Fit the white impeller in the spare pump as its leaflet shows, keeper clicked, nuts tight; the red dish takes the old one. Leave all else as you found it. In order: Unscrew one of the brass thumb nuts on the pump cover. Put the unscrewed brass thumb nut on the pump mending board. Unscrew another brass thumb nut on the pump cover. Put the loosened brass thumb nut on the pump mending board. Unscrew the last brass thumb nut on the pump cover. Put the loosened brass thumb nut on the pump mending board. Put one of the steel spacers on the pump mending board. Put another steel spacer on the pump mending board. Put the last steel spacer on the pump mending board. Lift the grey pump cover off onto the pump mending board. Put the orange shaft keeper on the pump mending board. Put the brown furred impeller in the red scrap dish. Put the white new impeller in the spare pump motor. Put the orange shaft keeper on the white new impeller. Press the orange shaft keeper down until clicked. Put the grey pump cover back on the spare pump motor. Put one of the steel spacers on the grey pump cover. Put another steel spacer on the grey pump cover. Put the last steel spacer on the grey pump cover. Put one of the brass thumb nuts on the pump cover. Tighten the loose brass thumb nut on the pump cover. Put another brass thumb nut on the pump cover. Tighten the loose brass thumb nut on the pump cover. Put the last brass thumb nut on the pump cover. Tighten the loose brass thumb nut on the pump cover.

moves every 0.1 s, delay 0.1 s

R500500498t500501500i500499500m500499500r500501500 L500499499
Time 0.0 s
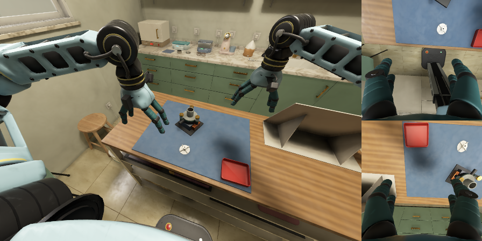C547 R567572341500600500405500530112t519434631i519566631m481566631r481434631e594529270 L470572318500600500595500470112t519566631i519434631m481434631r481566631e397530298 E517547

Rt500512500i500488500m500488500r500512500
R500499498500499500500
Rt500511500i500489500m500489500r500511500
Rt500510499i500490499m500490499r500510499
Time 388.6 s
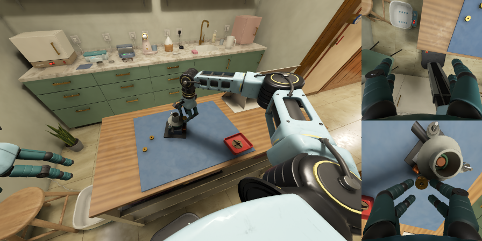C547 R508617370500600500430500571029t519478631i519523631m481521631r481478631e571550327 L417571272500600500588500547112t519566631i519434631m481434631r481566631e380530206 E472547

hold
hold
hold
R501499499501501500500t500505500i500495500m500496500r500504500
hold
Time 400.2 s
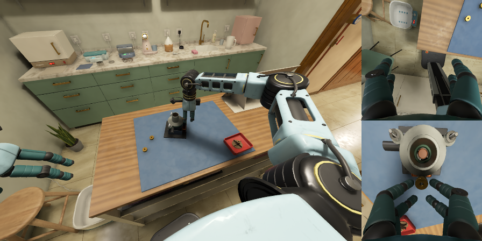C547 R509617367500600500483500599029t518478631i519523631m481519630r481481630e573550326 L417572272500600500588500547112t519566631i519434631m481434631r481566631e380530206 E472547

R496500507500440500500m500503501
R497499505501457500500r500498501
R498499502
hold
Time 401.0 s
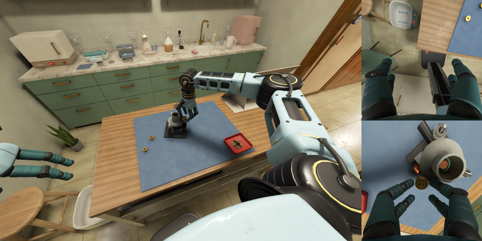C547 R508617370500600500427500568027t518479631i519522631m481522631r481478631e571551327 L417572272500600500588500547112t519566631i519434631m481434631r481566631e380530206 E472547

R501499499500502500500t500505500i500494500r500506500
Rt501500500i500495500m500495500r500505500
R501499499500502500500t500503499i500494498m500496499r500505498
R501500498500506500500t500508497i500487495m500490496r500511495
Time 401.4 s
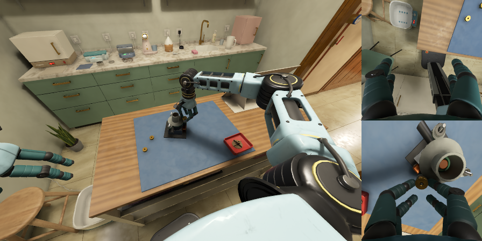C547 R508617370500600500428500570021t519481631i519518632m481516631r481485631e571551327 L417572272500600500588500547112t519566631i519434631m481434631r481566631e380530206 E472547

R503500496500522500500t500513495i500481491m500484493r500516492
R504499493500540500500t500513495i500480491m500485493r500515493e503498499
R505499491500554500500t500514495i500480491e505496498
R504499489500560500500m500492497r500508497e505496498
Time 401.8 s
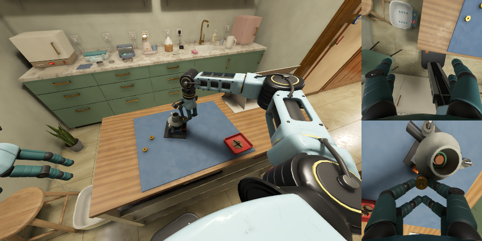C547 R509617368500600500458500591018t518483630i519517631m481507627r481495626e573550326 L417572272500600500588500547112t519566631i519434631m481434631r481566631e380530206 E472547

R502499489500561501500e505498498
R500499489500562501500e503500499
R498499489500562501500e502498499
R497499489499562500500
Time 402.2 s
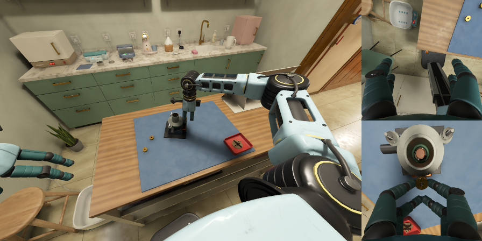C547 R509617365500600501528499596017t518483630i519517631m481507628r481495627e574550326 L417572272500600500588500547112t519566631i519434631m481434631r481566631e380530206 E472547

R495499490499562500500
R494499491499559500500
R495499494500542500500
R498499496500523500500
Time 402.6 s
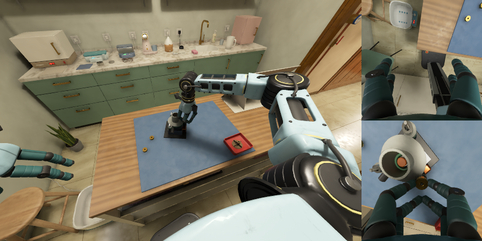C547 R508617363500600500581500559017t518484630i519517631m481507628r481495627e574550326 L417572272500600500588500547112t519566631i519434631m481434631r481566631e380530206 E472547

hold
hold
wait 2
Rt500506498i500489496m500496498r500504498
R501499499500495500500t499500500i500501500m500501500r500501500
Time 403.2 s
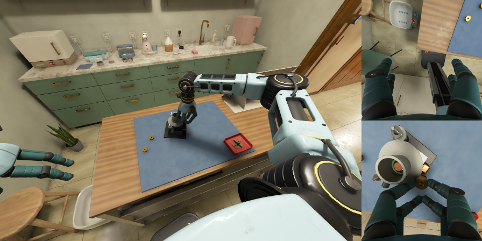C547 R508617362500600500585500553018t518483630i519517631m481507628r481495627e574550326 L417572272500600500588500547112t519566631i519434631m481434631r481566631e380530206 E472547

R503499501500478500500t500498500i500502500m500502500r500498500
R505499503501459500500t500496500i500504500m500504500r500496500
R506499506501445500500t501494500i500504500m500509501r500490501
R506499507500440500500i500504499m500511502r500488502
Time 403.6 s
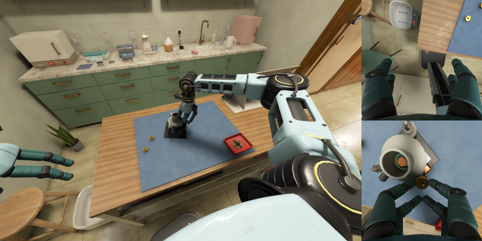C547 R509617364500600500560499580026t518479631i519521631m481511628r481491627e574550326 L417572272500600500588500547112t519566631i519434631m481434631r481566631e380530206 E472547

R504500508500438500500t500498501i500502500m500510503r500488503e497498501
R502500509500437500500m500507502
R500499509500437500500t500501500r500495502
R499499509500437500500i500499500m500503501r500497501
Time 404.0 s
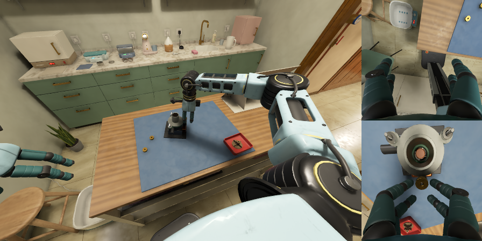C547 R509617367500600500492500600030t518477631i519523631m481520631r481480630e574550326 L417572272500600500588500547112t519566631i519434631m481434631r481566631e380530206 E472547

R497499508500437500500
R496499507500440500500
R497499505501457500500
hold
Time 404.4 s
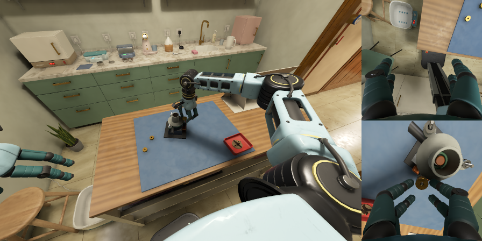C547 R508617370500600500432500573029t519478631i519523631m481522631r481478631e571551327 L417572272500600500588500547112t519566631i519434631m481434631r481566631e380530206 E472547

hold
hold
hold
Rt500504500i500495500m500495500r500504500
R500500499500501500500
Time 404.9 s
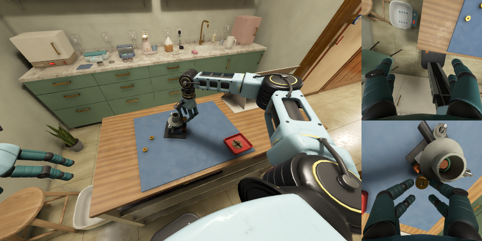C547 R508617370500600500427500568028t519478631i519522631m481522631r481479631e571551327 L417572272500600500588500547112t519566631i519434631m481434631r481566631e380530206 E472547

R500500499500502500500t500504500i500495500m500495500r500504500
Rt500504500i500495500m500495500r500504500
R501499499500502500500t500501500i500499500m500499500r500501500
R501499498500506500500t500505498i500492497m500492497r500507498
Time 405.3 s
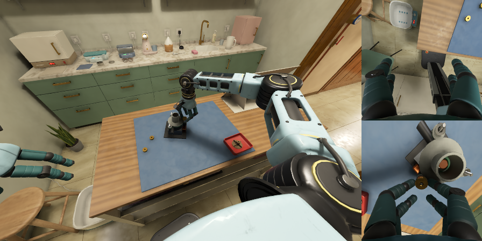C547 R508617370500600500428500570021t519481631i519519632m481516631r481483631e571551327 L417572272500600500588500547112t519566631i519434631m481434631r481566631e380530206 E472547

R503500496500522500500t500510496i500484494m500486494r500513495
R504500493500540500500t500513495i500479491m500482492r500517493
R504499491500554500500i500481492m500487494e505498498
R503499489500560500500t500513495i500480491m500491496r500509496e505497498
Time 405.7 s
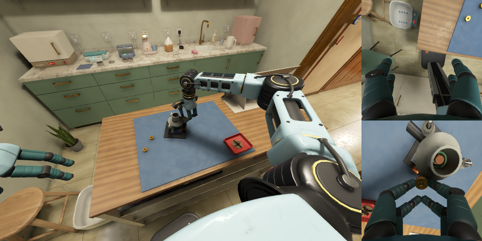C547 R509617368500600500458500591018t519483630i519517631m481505627r481493627e573551327 L417572272500600500588500547112t519566631i519434631m481434631r481566631e380530206 E472547

R502499489500562501500e503496499
R500499489500562501500
R498499489500562501500t500512496
R497499489500562500500
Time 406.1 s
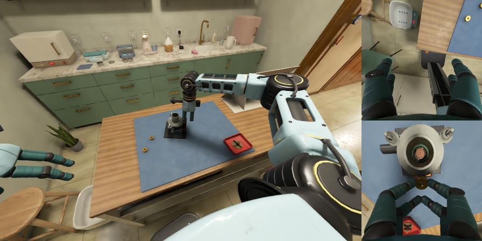C547 R509618365500600501528499596018t518483630i519517631m481505627r481493627e574550326 L417572272500600500588500547112t519566631i519434631m481434631r481566631e379530206 E472547

R495499490499562500500
R494499491499559500500
R495499494500542500500
R497499496500523500500
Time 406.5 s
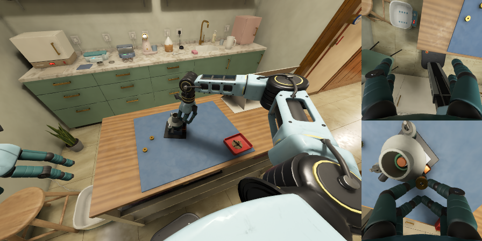C547 R508618363501600500581500559018t518483630i519517631m481505627r481493627e574551326 L417572272500600500588500547112t519566631i519434631m481434631r481566631e380530206 E472547

hold
hold
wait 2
R501499498500499500500t500506498i500489496m500496498r500504498
R501499499500495500500t500499500i500499500m500501500r500501500
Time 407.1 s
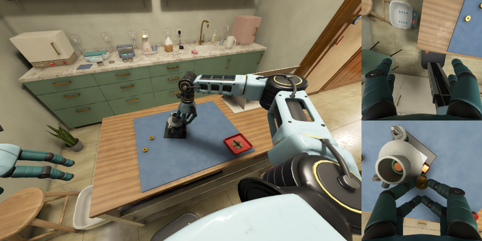C547 R507618362501600500585500553018t518483630i519517631m481505627r481493627e574551326 L417572272500600500588500547112t519566631i519434631m481434631r481566631e379530206 E472547

R503499501500478500500t500498500i500502500m500502500r500498500
R505499503500459500500t500496500i500504500m500504500r500496500e501497499
R506499506500445500500t500496500i500504500m500504500r500495500
R505499508500440500500
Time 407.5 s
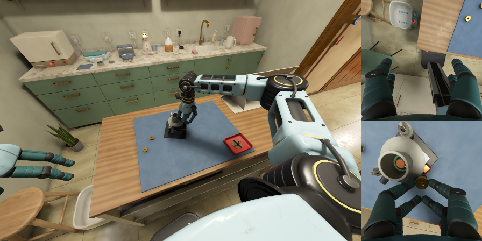C547 R508617363500600500567500574025t518480630i519521631m481508627r481491628e574550326 L417572272500600500588500547112t519566631i519434631m481434631r481566631e380530206 E472547

R504499509500438500500t500499500i500501500m500505501r500495501
R503500509500437500500m500509502r500493502
R501500509501437500500m500510503r500492503
R499500508501437500500m500509503r500493503
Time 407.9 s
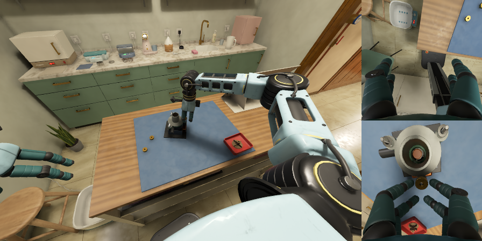C547 R510617367500600500501500600028t518478631i519522631m481514628r481485629e574550326 L417572272500600500588500547112t519566631i519434631m481434631r481566631e380530206 E472547

R497499508500437500500t500500501m500506502r500495502e491498503
R496499507500440500500
R496499505500457500500t500499500r500498500
hold
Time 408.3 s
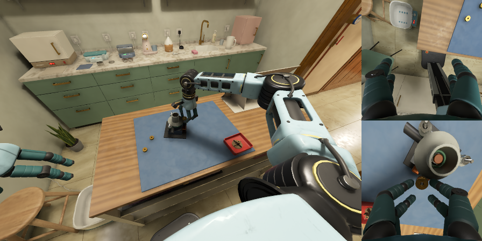C547 R509617369500600500436500577028t518478631i519522631m481521631r481479631e571550327 L417572272500600500588500547112t519566631i519434631m481434631r481566631e380530206 E472547

Rm500501500
Rr500499500
hold
hold
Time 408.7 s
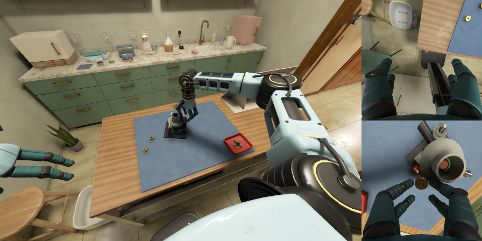C547 R508617370500600500427500568029t518477631i519522631m481522631r481478631e571550327 L417572272500600500588500547112t519566631i519434631m481434631r481566631e380530206 E472547

Rt500504500i500494499m500496500r500505500
R501499499500501500500i500494499
R501499499500502500500t500504500i500495500m500496500
Rt500504500i500501500m500496500r500505500
R501499499500502500500t500499500i500501500m500496500
R501500498500506500500t500502499i500495498m500497499r500504499
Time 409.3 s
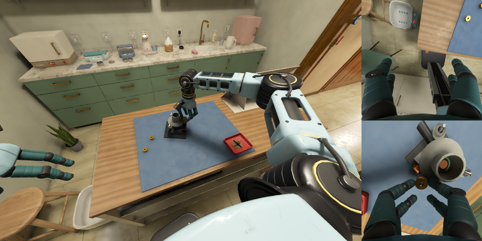C547 R508617370500600500428500570023t518481631i519520631m481518631r481483631e571550327 L417572272500600500588500547112t519566631i519434631m481434631r481566631e380530206 E472547

R502500496500522500500t500507497i500487495m500490496r500510496
R504500493500540500500t500512496i500480493m500484493r500516493
R505499491500554500500t500512496i500480493r500515493
R504499490500560500500t500512496i500481493m500489495
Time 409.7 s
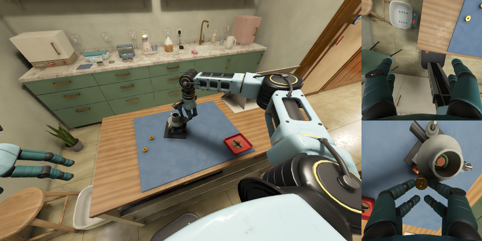C547 R509618369500600500451500587019t518482630i519517630m481507627r481494627e573551327 L417572272500600500588500547112t519566631i519434631m481434631r481566631e380530206 E472547

R502499489500561500500m500492497
R501499489500562500500i500480492e504497498
R499499489500562501500
R497499489500562500500
